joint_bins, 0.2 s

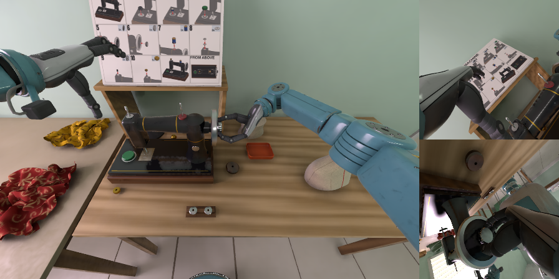R joints 87 19 -79 41 147 -98 145, 565 -38 207, 0 100 0, -85 0 -52, 32, tips 9 25 124, 27 71 125, 7 72 125. L joints 108 77 -77 134 51 -50 55, 534 236 368, 56 -18 -81, -77 26 -58, 96, tips 15 32 111, 21 -124 111, 4 -125 112. Torso joints 223. Base. Head 0 46. Camera 185 0 538, 70 0 -72, 0 -100 0

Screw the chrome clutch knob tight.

129 150 129 174 109 164 105 99 128 125 128 128 132 128 128 131 128 128 128 128 128 128 128 128 255 128 128 128 128 128 128 128 128 128 128 128 128 128 128 128
